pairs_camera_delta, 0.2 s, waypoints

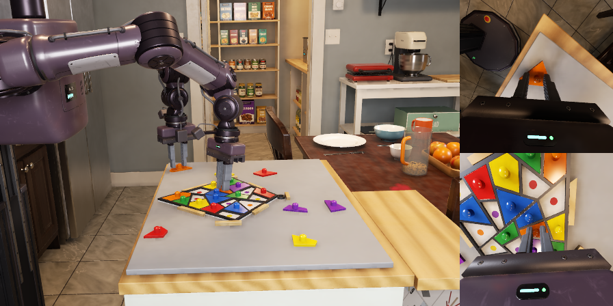R -18 86 1165, -7 98 21, -60 -21 77, 13. L -162 31 1368, 2 96 28, 86 -16 48, 27. Base. Camera 443, -2 -96 -28

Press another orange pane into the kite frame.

R: position x=+1 y=-1 z=+0 rotation rx=+0.0 ry=+0.0 rz=+0.0 grip=+15 | L: position x=+2 y=+2 z=+1 grip=-27 | base forward=+0 left=+0 turn_left=+0.0
